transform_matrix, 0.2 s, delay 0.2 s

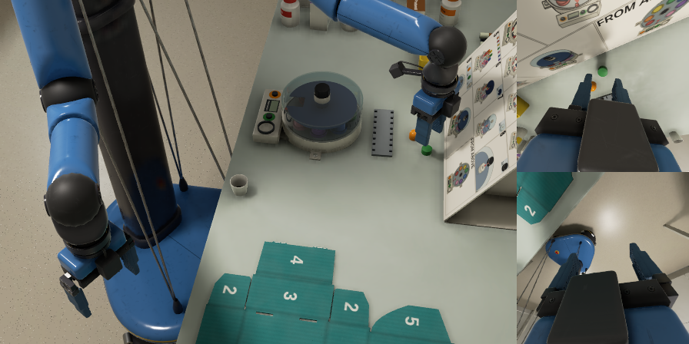R 411 -442 144, 0 0 -100, 0 -100 0, 94. L 594 258 61, -1 0 -100, -4 -100 0, 40. Base. Camera 1046 -717 1113, -47 48 -75, 75 66 -5
right matrix: 1.000 -0.001 0.001 0.411 -0.001 -1.000 0.000 -0.442 0.001 0.000 -1.000 0.144; gripper: 0.094
left matrix: 0.999 -0.040 -0.007 0.594 -0.040 -0.999 0.001 0.258 -0.007 0.000 -1.000 0.061; gripper: 0.040
base: 0.000 0.000 0.000

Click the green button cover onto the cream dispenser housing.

right matrix: 1.000 -0.001 0.000 0.412 -0.001 -1.000 0.000 -0.442 0.000 0.000 -1.000 0.144
left matrix: 1.000 -0.003 -0.001 0.593 -0.003 -1.000 0.004 0.258 -0.001 -0.004 -1.000 0.052
